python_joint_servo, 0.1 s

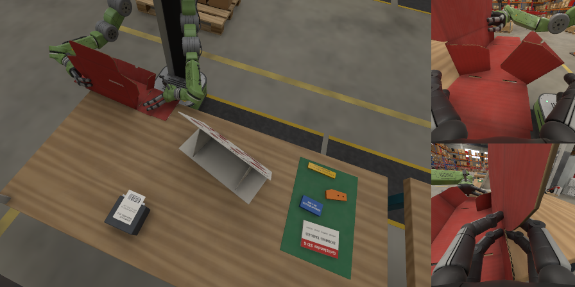R joints 15 26 19 58 116 -108 42, 665 -98 888, 30 94 -14, 95 -29 11, 0, tips 19 -4 145, 18 8 146, -18 8 143, -18 -6 146. L joints 26 18 52 19 129 -144 50, 572 191 836, 8 -96 -27, -100 -8 0, 126, tips 19 101 127, 18 -102 129, -18 -101 130, -18 102 129. Torso joints 541. Base. Camera 1162 740 1716, -43 -12 -89, -36 93 4
right.servo_j([0.264, 0.461, 0.340, 1.005, 2.031, -1.891, 0.732])
right.gripper.move(0.000)
right.move_thumb(0.019, -0.004, 0.145)
right.move_index(0.018, 0.008, 0.146)
right.move_middle(-0.018, 0.008, 0.143)
right.move_ring(-0.018, -0.006, 0.146)
left.servo_j([0.461, 0.312, 0.911, 0.335, 2.259, -2.508, 0.864])
left.gripper.move(0.126)
left.move_thumb(0.019, 0.101, 0.127)
left.move_index(0.018, -0.102, 0.129)
left.move_middle(-0.018, -0.101, 0.130)
left.move_ring(-0.018, 0.102, 0.129)
torso.move(0.541)
base.move(0.000, 0.000, 0.000)

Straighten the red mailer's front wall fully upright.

right.servo_j([0.260, 0.458, 0.341, 1.008, 2.009, -1.889, 0.732])
right.move_thumb(0.017, 0.011, 0.138)
right.move_index(0.019, -0.033, 0.115)
right.move_middle(-0.017, -0.019, 0.124)
right.move_ring(-0.017, 0.023, 0.127)
left.servo_j([0.455, 0.306, 0.897, 0.323, 2.290, -2.513, 0.847])
left.move_index(0.018, -0.103, 0.128)
left.move_middle(-0.018, -0.102, 0.128)
left.move_ring(-0.018, 0.102, 0.128)
